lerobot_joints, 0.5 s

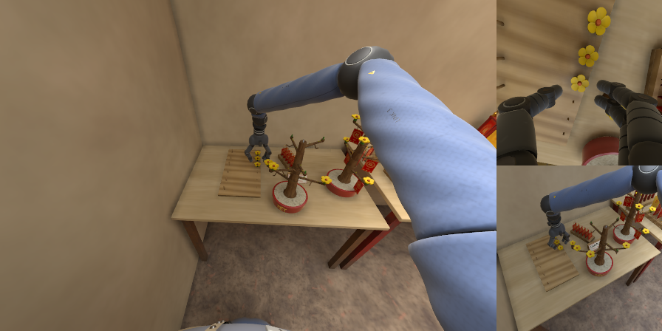R joints 104 6 -130 69 -58 27 -127, 934 -14 79, -1 0 -100, 21 -98 0, 59, tips 0 -42 176, 15 40 178, -15 40 178. Torso joints 555. Base. Head 3 41. Camera 143 2 719, 75 4 -66, 5 -100 0
{"j1.pos": 104.4, "j2.pos": 6.3, "j3.pos": -129.9, "j4.pos": 69.1, "j5.pos": -58.2, "j6.pos": 26.6, "j7.pos": -127.0, "grip.pos": 39, "thumb_x.pos": 0.0, "thumb_y.pos": -41.6, "thumb_z.pos": 176.5, "index_x.pos": 15.2, "index_y.pos": 40.3, "index_z.pos": 178.3, "middle_x.pos": -15.2, "middle_y.pos": 39.8, "middle_z.pos": 178.2, "t1.pos": 555.5, "forward.pos": 0.0, "left.pos": 0.0, "turn_left.pos": 0.0, "pan.pos": 3.0, "tilt.pos": 41.1}

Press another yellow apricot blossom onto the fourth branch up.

{"j1.pos": 103.6, "j2.pos": 6.4, "j3.pos": -129.6, "j4.pos": 69.1, "j5.pos": -57.8, "j6.pos": 25.1, "j7.pos": -126.9, "grip.pos": 31, "thumb_x.pos": 0.0, "thumb_y.pos": -33.6, "thumb_z.pos": 176.5, "index_x.pos": 15.2, "index_y.pos": 31.8, "index_z.pos": 178.3, "middle_x.pos": -15.2, "middle_y.pos": 31.8, "middle_z.pos": 178.2, "t1.pos": 555.5, "forward.pos": 0.0, "left.pos": 0.0, "turn_left.pos": 0.0, "pan.pos": 3.0, "tilt.pos": 41.1}
